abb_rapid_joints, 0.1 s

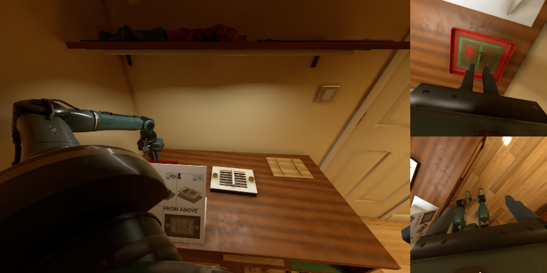R joints 111 45 -89 114 -70 98 -110, 384 -162 388, 0 0 -100, 0 -100 0, 110. L joints 53 99 -83 87 97 -61 -152, 280 621 135, 0 1 -100, -66 75 1, 18. Torso joints 467. Base. Head 45 34. Camera 92 62 634, 59 59 -56, 71 -71 0
T_ROB_R: MoveAbsJ [111.3,45.2,-89.4,114.0,-69.7,98.1,-109.6], vmax, fine, tool0;
T_ROB_R: g_MoveTo 110.0;
T_ROB_L: MoveAbsJ [53.4,99.4,-82.7,87.5,97.1,-61.4,-152.2], vmax, fine, tool0;
T_ROB_L: g_MoveTo 18.3;
Set_torso [467.4];
Set_base [0.0,0.0,0.0];
Set_head [44.9,34.1];

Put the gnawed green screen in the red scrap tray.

T_ROB_L: MoveAbsJ [54.1,102.6,-80.7,91.8,97.2,-64.1,-150.8], vmax, fine, tool0;
T_ROB_L: g_MoveTo 49.7;
Set_base [0.1,-0.2,0.0];
